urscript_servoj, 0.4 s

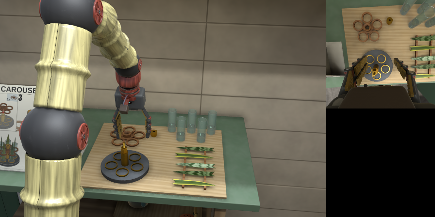R joints 28 21 2 107 1 40 -5, 560 -276 990, 14 -7 -99, -40 -92 1, 86. Torso joints 177. Camera -454 -66 1665, 83 -26 -49, -29 -96 1
servoj([0.4849, 0.3691, 0.0429, 1.8702, 0.0121, 0.6963, -0.0844])
rq_move(88)
set_torso([0.177])

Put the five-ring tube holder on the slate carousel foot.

servoj([0.4245, 0.6300, 0.0050, 1.5513, -0.0006, 0.8878, -0.0573])
rq_move(150)
